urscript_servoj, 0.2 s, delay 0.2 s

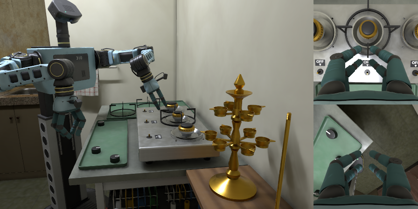R joints 75 51 -68 92 -102 98 -52, 531 -273 1011, 6 -1 -100, -1 -100 1, 16, tips 18 -17 130, 19 15 130, -19 15 130, -19 -17 130. L joints 97 30 -99 89 -109 92 15, 572 175 1026, 29 33 -90, 72 -69 -2, 16, tips 19 16 131, 19 -16 132, -19 -16 131, -19 16 131. Torso joints 736. Base. Camera 1251 -649 1302, -63 74 -25, 76 65 -2
servoj([1.3041, 0.8869, -1.1860, 1.5979, -1.7889, 1.7034, -0.9039]) # right
rq_move(219) # right
set_thumb([0.018, -0.017, 0.130]) # right
set_index([0.019, 0.015, 0.130]) # right
set_middle([-0.019, 0.015, 0.130]) # right
set_ring([-0.019, -0.017, 0.130]) # right
servoj([1.6894, 0.5194, -1.7226, 1.5513, -1.9039, 1.6114, 0.2608]) # left
rq_move(217) # left
set_thumb([0.019, 0.016, 0.131]) # left
set_index([0.019, -0.016, 0.132]) # left
set_middle([-0.019, -0.016, 0.131]) # left
set_ring([-0.019, 0.016, 0.131]) # left
set_torso([0.736])
set_base([0.000, 0.000, 0.0000])

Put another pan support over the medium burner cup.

servoj([1.2660, 0.7801, -1.2210, 1.8966, -1.8259, 1.6181, -1.0396]) # right
rq_move(216) # right
set_thumb([0.018, -0.017, 0.132]) # right
set_index([0.019, 0.017, 0.131]) # right
set_middle([-0.019, 0.017, 0.131]) # right
set_ring([-0.019, -0.017, 0.131]) # right
servoj([1.7172, 0.8556, -1.6504, 1.7516, -1.7444, 1.6843, 0.3127]) # left
rq_move(215) # left
set_index([0.019, -0.017, 0.132]) # left
set_middle([-0.019, -0.017, 0.131]) # left
set_ring([-0.019, 0.017, 0.131]) # left
set_base([0.000, 0.000, -0.0004])
